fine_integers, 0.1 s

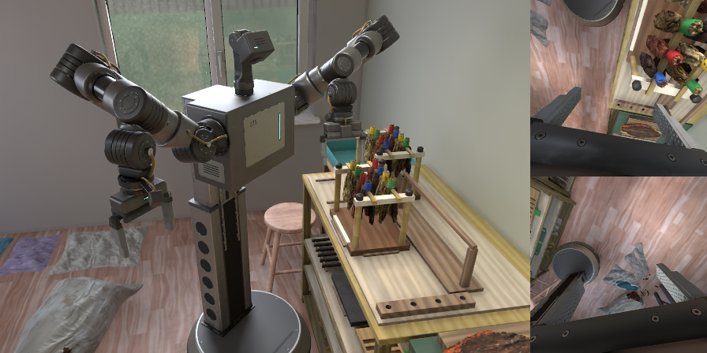R 270 -600 404, 0 0 -100, 0 -100 0, 110. L 382 78 354, 19 -19 -96, 71 70 0, 110. Camera 940 -1033 931, -55 70 -46, 79 61 -3
26984,-59952,40400,-31413,10,-3,11000,38208,7794,35354,11131,26683,-1457,10985

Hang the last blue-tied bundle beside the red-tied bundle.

done
